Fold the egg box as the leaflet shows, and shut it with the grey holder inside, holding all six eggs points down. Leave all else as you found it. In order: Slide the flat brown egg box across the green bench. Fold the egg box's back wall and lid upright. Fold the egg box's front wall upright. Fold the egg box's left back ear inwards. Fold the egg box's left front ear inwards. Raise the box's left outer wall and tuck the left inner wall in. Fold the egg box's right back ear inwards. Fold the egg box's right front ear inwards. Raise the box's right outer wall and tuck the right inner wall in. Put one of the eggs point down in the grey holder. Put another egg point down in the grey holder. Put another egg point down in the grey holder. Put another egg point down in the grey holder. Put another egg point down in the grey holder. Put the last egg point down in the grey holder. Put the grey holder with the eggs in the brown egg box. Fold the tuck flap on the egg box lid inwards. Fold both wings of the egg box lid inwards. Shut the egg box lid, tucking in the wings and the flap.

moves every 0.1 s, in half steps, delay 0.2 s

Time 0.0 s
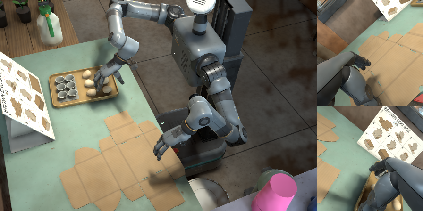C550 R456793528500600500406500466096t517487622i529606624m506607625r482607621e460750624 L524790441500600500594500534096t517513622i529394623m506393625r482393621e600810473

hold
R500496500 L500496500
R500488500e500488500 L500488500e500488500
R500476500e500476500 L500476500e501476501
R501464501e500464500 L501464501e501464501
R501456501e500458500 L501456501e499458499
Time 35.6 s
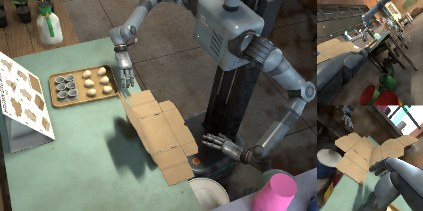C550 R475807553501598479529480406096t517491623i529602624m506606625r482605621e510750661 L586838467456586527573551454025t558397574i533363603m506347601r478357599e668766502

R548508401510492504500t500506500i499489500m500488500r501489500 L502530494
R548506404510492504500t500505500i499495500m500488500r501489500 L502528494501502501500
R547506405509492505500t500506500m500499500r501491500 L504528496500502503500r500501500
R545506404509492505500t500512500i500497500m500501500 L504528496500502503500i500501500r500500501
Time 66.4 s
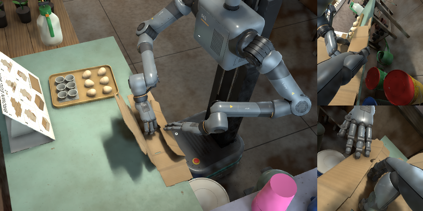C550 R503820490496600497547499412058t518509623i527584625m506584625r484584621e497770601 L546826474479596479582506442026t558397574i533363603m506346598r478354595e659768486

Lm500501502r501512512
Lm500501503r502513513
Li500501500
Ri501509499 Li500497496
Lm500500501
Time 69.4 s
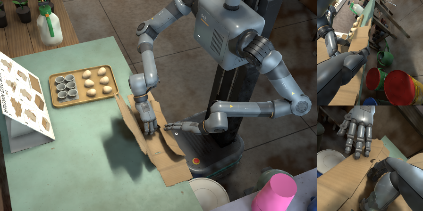C550 R503820490495600497547499412057t517510623i527584625m506584625r484584621e497770601 L545826474478595479581506442027t558397574i533360600m506346600r478356597e659768486

hold
Lm500502503
Ri501507501
L501512493506502487500m500503503
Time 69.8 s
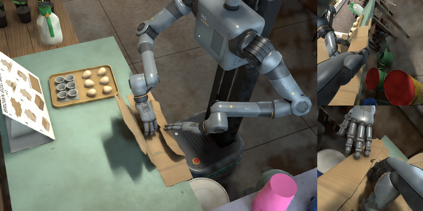C550 R503820490495600497547500412058t517510623i527584624m506584625r484584621e497770600 L546826474478595479581506442028t558397574i533360600m506346600r478356596e659768486

Ri501506501 L502496491518506492500i500501500
L508486494528510493500i500497496r501511511
L517482496534512492500m500499499
L529490504535514494500r501506505
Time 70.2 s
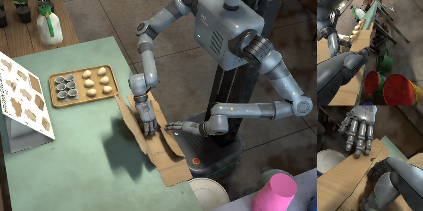C550 R503820490496600497547499412057t517510623i527584625m506584625r484584621e497770600 L546824474478597489579511440026t558397574i533361602m506349603r479361602e659767483

L543504512533514499500m500499498
L555516511532510507500i500501500r500501501
L558526503525504514500r500495496
L562526478518496516500i500497496r499492493
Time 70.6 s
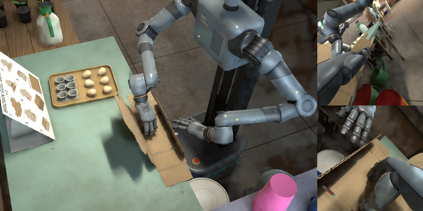C550 R503820490496600497547499412057t517510623i527583625m506584625r484584621e497770601 L553823477478597514573526437027t558397574i533360600m506348602r480368609e660762479

L566514444512490511500r499491492
L559506416506492505500r499492492
L542504401506498502500
Rt501501500 L526506392504504501500
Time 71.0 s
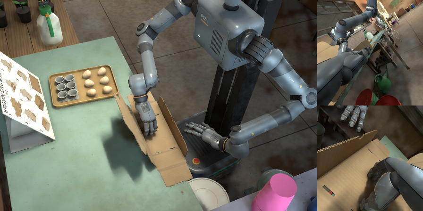C550 R503820490496600497547499412057t517510623i527583625m506584625r484584621e497770600 L567826471468592524572540443026t558397574i533361601m506348601r479359601e666762489

L517508390503506503500
L510508392503506503500i500501500
L501506397503506503500i500497496
L473500410503502503500
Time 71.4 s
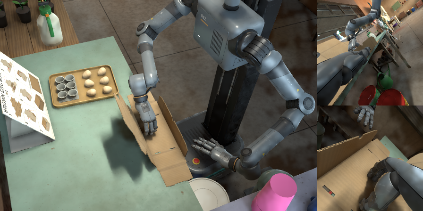C550 R503820490496600497547499412057t517510623i527583625m506584625r484584621e497770601 L573827448466590528569544443027t558397574i533360600m506348601r478356597e660764482

L439492427503498503500e431510445
Rt500500501 L413486442503494503500e429508451
L405484445503492503500e426510456
L406484446504492504500i500501500e421508460
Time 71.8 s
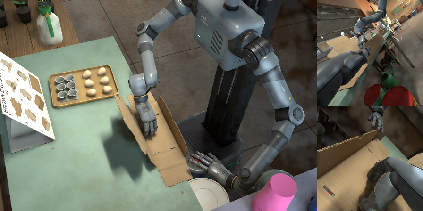C550 R503820490496600497547499412057t517510623i527583625m506584625r484584621e497770601 L565825431463588530568548444027t558397574i533360600m506348601r478356597e646768469

Ri501507500 L403486446503492505500i500497496
L425490458502494504500
R499524501 L462496480
Rt499500499
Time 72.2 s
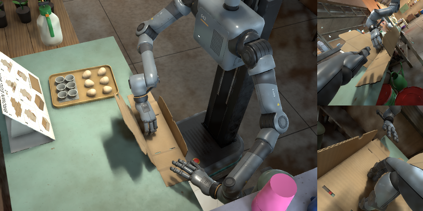C550 R503820490495600497547500412057t517510624i527583625m506584625r484584621e497770600 L545821419459586531569552449026t558397574i533361602m506348601r478356597e629769460

Ri501508500
Rt499499499 Li500501500
Li500497496
Li500501500
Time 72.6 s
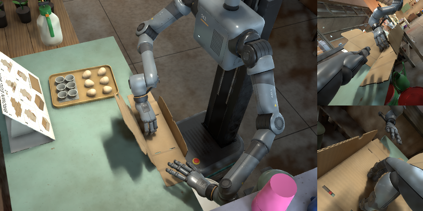C550 R503820490496600497547499412057t517510624i527583625m506584625r484584621e497770600 L543821418458586530569552449027t558397574i533360600m506348601r478356597e624769458

Rt500499500 L498504496i501496494
hold
Ri501508501
hold
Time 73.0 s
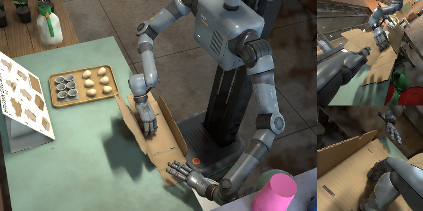C550 R503820490496600497547499412057t517510623i527583625m506584625r484584621e497770600 L543821418458586530569552449026t558397574i533362602m506348601r478356597e624769458

hold
Li500501500m500501502
L498504496t501505506i500503503m500524518r501509509
Lt497512513i498515513m500580520r505549524
Ri501509499 Lt489518517i498518514m500607482r509595503
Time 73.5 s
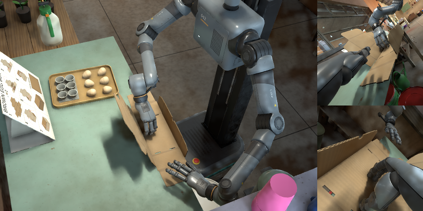C550 R503820490496600496547499412057t516510623i527583625m506584625r484584621e497770601 L543821418458586530569552449026t558397574i533361601m506348601r478356597e624769458

Lt479519515i498522513m500584445r508595456
Lt483514508i498514507m500538448r504557439
Li499507503m500506475
Lt497505501i500501499m500500493
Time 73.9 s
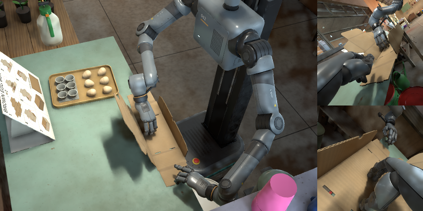C550 R503820490496600497547499412057t516510623i527584625m506584625r484584621e497770600 L543821418458586530569552449000t544416592i530386620m506459581r487460587e624769458

Lt497502500i500498498m500499495
Rt501500500 L477508499t498502501i500497498r500500499
L439516502500504500500i500497498
Rt501501501 L409522503500506500500i500496498
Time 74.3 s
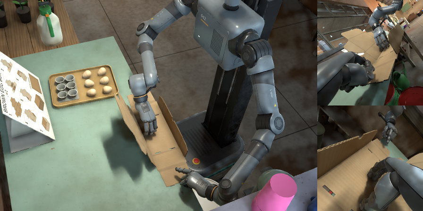C550 R503820490496600497547499412058t516510623i527584624m506584625r484584621e497770600 L543821418458586530569552449000t537422594i529393623m506460567r487462560e624769458

L398524503501508499500i500496497
L404524503
Ri501508501 L411522501
L434518517
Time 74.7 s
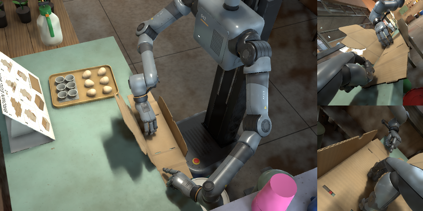C550 R503820490495600497547500412057t517510624i527584624m506584625r484584621e497770600 L524825419460585533567552447000t536423595i529394623m506460565r487462560e601768455

L466510545499500501500
L511502557500500503500e581540523
L550486549
Rt500499499 L560480553501498501500i500496497
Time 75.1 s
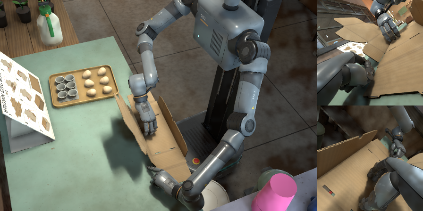C550 R503820490496600497547499412057t517510624i527584625m506584625r484584621e497770600 L512828424460586533566552446000t536423595i529394623m506460565r487462560e596770457

L545484569501496501500i501496497
Ri501508499 L515496580503496500500i501495496
Ri501509499 L484508579503498500500i501494495
L459516565
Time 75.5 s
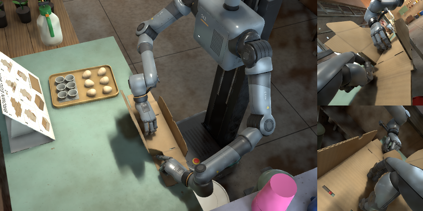C550 R503820490496600497547499412057t517510624i527583625m506584625r484584621e497770600 L522824437458585532567552447000t536423595i529394624m506460565r487462560e620776463

L449518540i501496496
L457514518i500496497
Rt500500501 L478508504500498500500i501495497
L494504498i500499500
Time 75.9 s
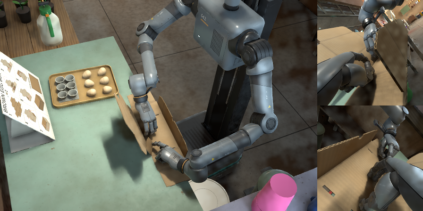C550 R503820490496600497547499412057t517510623i527584624m506584625r484584621e497770600 L516827451458585532567553448000t536423595i530389619m506460565r487462560e622779468

L501504496i500501501
Rt499500500 Li500503502
Li500503502
L502500494i500503502
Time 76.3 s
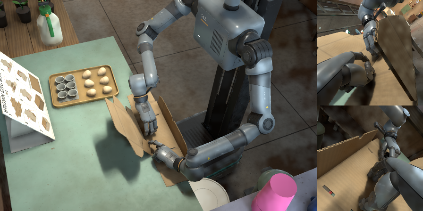C550 R503820490495600497547500412057t517510624i527584624m506584625r484584621e497770600 L514827452458585532568553449000t536423595i530386617m506460565r487462560e620780469

Rt499499500i501507501 L520490480
L539482462500502500500i500502502
L549484442500508500500i500499500
L552494429499514499500i500501501
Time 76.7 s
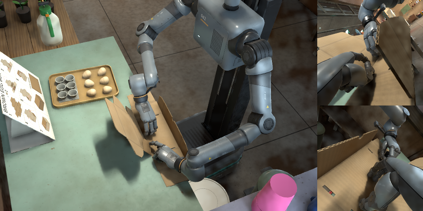C550 R503820490496600497547500412057t517510624i527584625m506584625r484584621e497770600 L517825450458585532568553449000t536423595i530390619m506460565r487462560e623779468

L558506431498522496500e481470462
Rt501500500 L569516443497530495500i500501501e478468462
Ri501508500 L579514450496528496500e488470468
Rt501501500 L587508456494522495500
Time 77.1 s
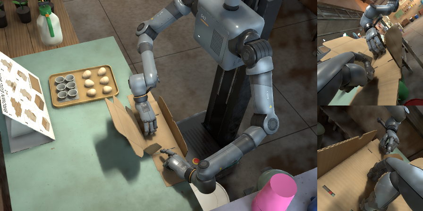C550 R503820490496600497547499412058t516509624i527583625m506584625r484584621e497770600 L528824438462586535563552442000t536423595i530390620m506460565r487462560e621775463

L590504473495518493500
L589502496497514495500
L571502525497512497500
L547504550497508497500
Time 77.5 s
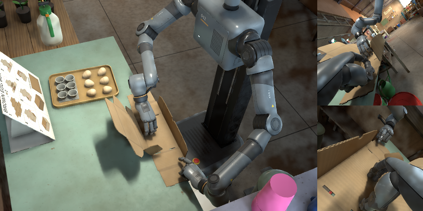C550 R503820490496600497547499412058t516510624i527583625m506584625r484584621e497770600 L547825430471588537553547430000t536423595i529390621m506460565r487462560e623769458

L505504558500504497500
Rt501501499 L465502552
L433502515503502500500
Ri501508499 L414500483501506499500
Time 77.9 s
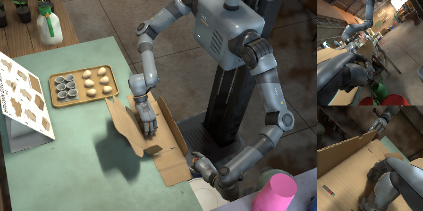C550 R503820490496600497547499412057t517510624i527583625m506584625r484584621e497770600 L557825439474589537550545426000t536423595i529390621m506460565r487462560e635769463

L407502490500512500500
Rt499499501 L406506519500516500500e417504482
L427510550500520500500i500499499
L463508542500514500500i500498499
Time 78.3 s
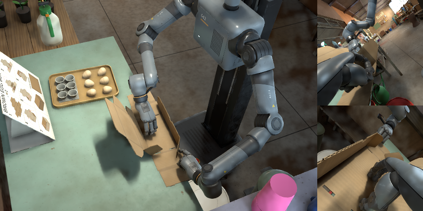C550 R503820490496600497547499412057t517510623i527584624m506584625r484584621e497770601 L541825440477589539546545424000t536423595i529391621m506460565r487462560e621771460

Ri501508501 L491504519500506500500
L500502500i500497499
Rt499498500i501507501
R497502497500500500500 L497502497
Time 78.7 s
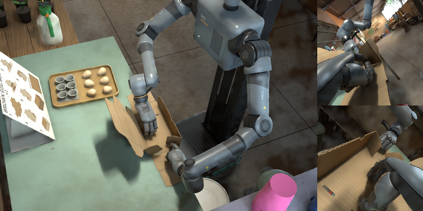C550 R503820490495600498547500412056t517511624i527584624m506584625r484584621e497770600 L531826448481589541538545419000t536423595i529391621m506460565r487462560e613772459

hold
Ri501504500
Rt500501500i500495500
Ri499494500 L501500501
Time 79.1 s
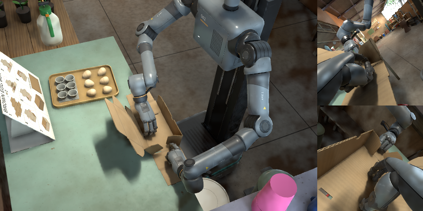C550 R503820490496600497547499412062t517509624i528590625m506584625r484584621e497770600 L531826448481589541538545420000t536423595i530389620m506460565r487462560e613772459

Ri499493500 Li500501500
Ri500494500
hold
R500510503503500500500i500495500 L503502527500506500500
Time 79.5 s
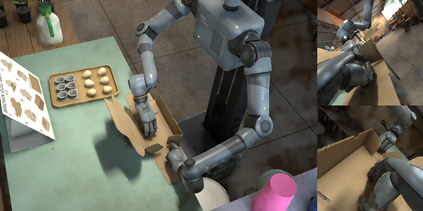C550 R503820489496600497547499412059t517509624i527586625m506584625r484584621e497770600 L531826448481589541538545420000t536423595i530389620m506460565r487462560e613772459

R502520504504502501500i500496499 L507504565500514500500
R502526507506502502500 L507506568500514500500
Ri500498500 L504504535i500500501
hold
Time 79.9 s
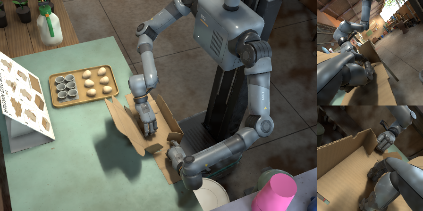C550 R503820489496600497547499411057t516509624i527583624m506584625r484584621e497770600 L532826454483589542534545418000t536423595i529391621m506460565r487462560e615773460

Li500499500
Rt501501500i500498501
Li500498499
Rt502501500 L499500499i500499499
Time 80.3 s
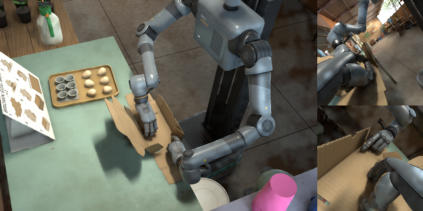C550 R503820489495600497546500411057t516509624i527583624m506584625r484584621e497770600 L533827458484589542532545417000t536423595i529391621m506460565r487462560e617774462

Ri500498501 L499498499
hold
Ri500498501 L500500500i500499500
hold
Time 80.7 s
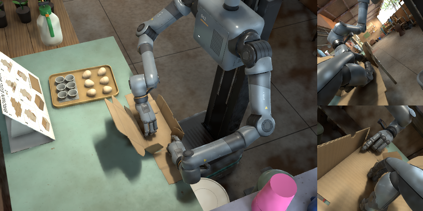C550 R503820489496600497546499411057t516510624i527583624m506584625r484584621e497770600 L533827458484589542532545417000t536423595i530390620m506460565r487462560e617774462

Rt502501500
hold
R499522510i500499501
R495504514504500501500
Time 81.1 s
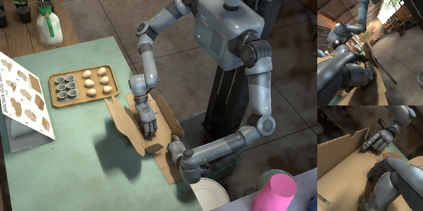C550 R503820489496600497546499411057t517510623i527583625m506584625r484584621e497770600 L533826459484589542532545417000t536423595i530390621m506460565r487462560e617774462

R494492519501500501500
R494496513499500501500t499500500
R496508507i500500499
R499520504i500501499
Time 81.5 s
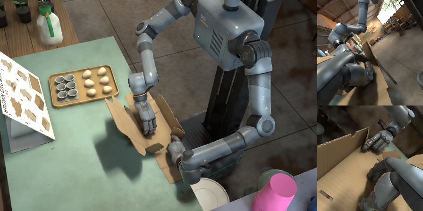C550 R502819492496600497546499411056t518510624i527582626m506584625r484584621e496770602 L533827458484589543532546417000t536423595i530389620m506460565r487462560e617774462

R499524501 Li500501500
Rt499500500i500502500
R497524503501500499500
hold
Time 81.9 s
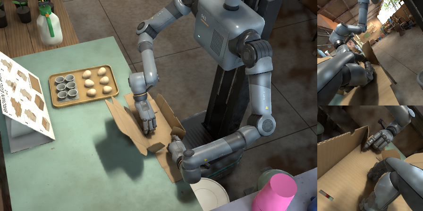C550 R502820492495600496546499411057t517509623i527582624m506584625r484583621e497770603 L533826459484589542532545417000t536423595i530390621m506460565r487462560e617774462

Ri500503500r500500499
L500500494500498500500
Rt499501501i500504500 L505494483500484500500
Rr500501500 L514488469500470500500
L533490454503466500500
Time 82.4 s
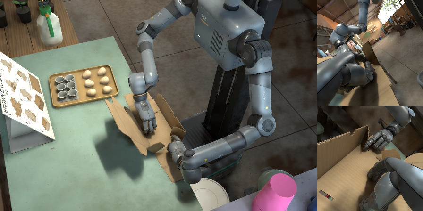C550 R502820492496600496546499411057t517510623i527582624m506584625r484583620e497770603 L533826457481589541536545418000t536423595i529390621m506460565r487462560e619774462

Ri500504501r500500501 L548496446504468501500i500499500
L557506457509468505500
Rt499500500 L559516475510466509500
Ri500505500 L557522489511464512500e568504547
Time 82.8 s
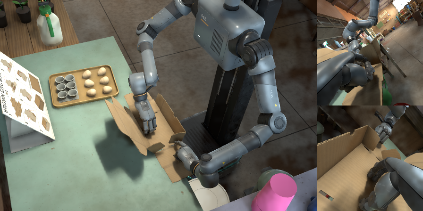C550 R502820492495600497546499411056t517510624i527582625m506584625r484584621e497770603 L541824449472588538552547429000t536423595i530390620m506460565r487462560e629773464

L552524495509464514500i500501500
Ri501506500 L548524497509466514500
L545526500509466514500
L545526500509466514500
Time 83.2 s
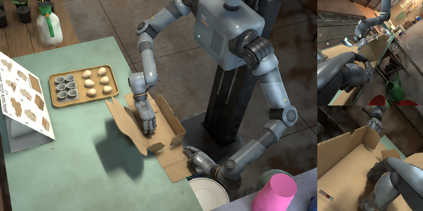C550 R502820492496600496546499411056t517510624i527582625m506584625r484584621e497770603 L553828447454582535563558448000t536423595i530390621m506460565r487462560e643774474

L545526500509466514500
Ri501506500 L544528502509466514500
Rr500500499 L536534502509466514500
Ri501507500 L512548505508466515500
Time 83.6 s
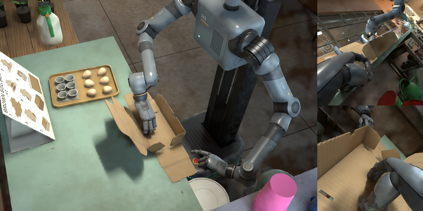C550 R502820492496600496546499411056t517510624i527582625m506584625r484584621e497770603 L562833448438574526567568469000t536423595i529390621m506460565r487462560e651777488

L485558508507470514500
L452542506502480510500e467528519
Rr500500501 L436514500502492504500
Rt499499500 L450478490
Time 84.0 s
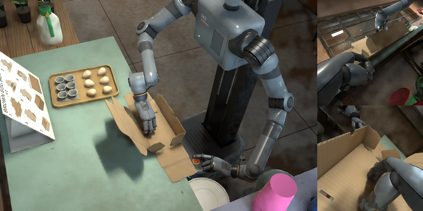C550 R502820492495600496546499411057t517510624i527584625m506584625r484584620e497770603 L563842449425565514564576488000t536423595i529390621m506460565r487462560e649782501

L473448482500502500500
L482426478500506500500
L476418482500512500500i500499500
Ri500505500 L467416486500518500500e512478457
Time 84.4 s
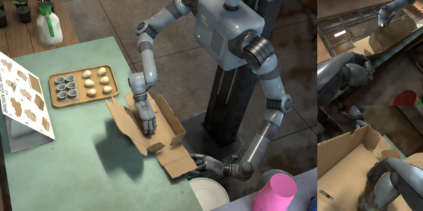C550 R502820492496600496546499411057t517510624i527584625m506584625r484584621e497770603 L554836447424564514563577488000t536423595i529392621m506460565r487462560e647783500

L457420494500520497500i500497499
Ri500504500 L449424503498522496500
L448432507498522496500
L466460505500514497500i500497499
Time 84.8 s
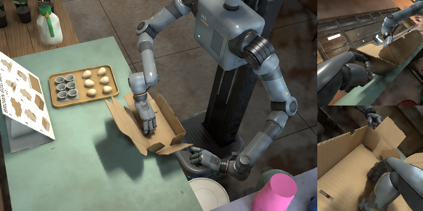C550 R502820492496600496546499411058t517510624i527584625m506584625r484584621e497770603 L545816445429566524562575478000t536423595i529391621m506460565r487462560e649778489

hold
hold
Li500498499
hold
Ri500504500
